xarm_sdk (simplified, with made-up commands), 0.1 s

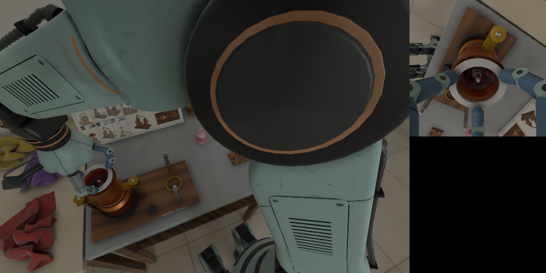R 360 297 219, 1 1 -100, 98 -18 1, 62, tips 0 -37 146, 34 20 146, -35 20 146. Base. Camera 43 170 627, 53 -33 -78, -52 -85 0
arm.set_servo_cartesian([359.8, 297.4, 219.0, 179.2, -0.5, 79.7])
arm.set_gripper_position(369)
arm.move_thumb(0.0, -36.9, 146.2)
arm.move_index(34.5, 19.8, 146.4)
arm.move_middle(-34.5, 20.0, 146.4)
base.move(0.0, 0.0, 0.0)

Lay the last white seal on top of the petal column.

arm.set_servo_cartesian([359.9, 297.6, 215.2, 179.2, -0.5, 79.7])
arm.set_gripper_position(281)
arm.move_thumb(0.0, -27.2, 143.7)
arm.move_index(22.0, 12.7, 142.8)
arm.move_middle(-22.2, 12.7, 142.9)
